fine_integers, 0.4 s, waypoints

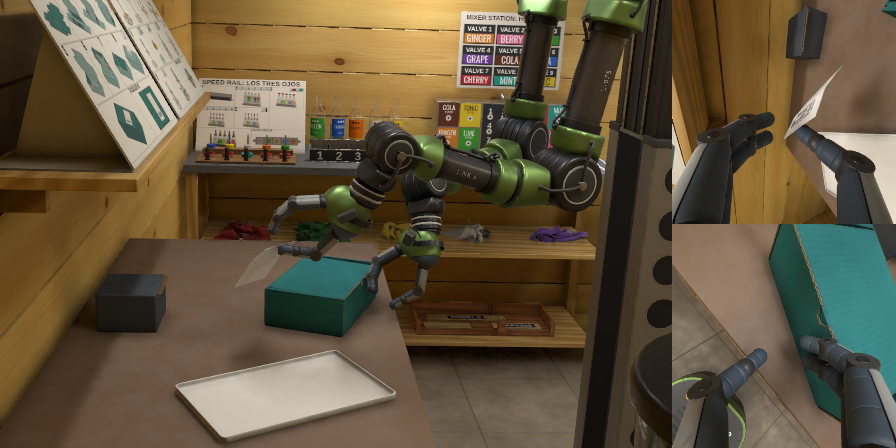R 445 120 844, 58 18 -79, 74 -53 42, 36, tips 0 -28 146, 12 26 146, -12 26 146. L 650 336 1020, 91 -2 -41, -41 1 -91, 23, tips 0 21 145, 12 -19 147, -12 -19 147. Base. Camera 646 1706 1422, -6 -96 -27, -100 5 3
44527,11988,84359,24497,14428,9454,3615,0,-2758,14595,1151,2562,14632,-1152,2571,14622,65042,33551,102022,-14917,15349,-9962,2293,0,2115,14508,1152,-1872,14654,-1152,-1903,14653,0,0,0

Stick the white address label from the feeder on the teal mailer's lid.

44680,11929,84367,24479,14456,9441,3645,0,-2785,14569,1151,2731,14735,-1151,2603,14627,65019,33573,102027,-14913,15346,-9963,2375,0,2181,14611,1151,-1883,14649,-1151,-1843,14654,-7,2,0
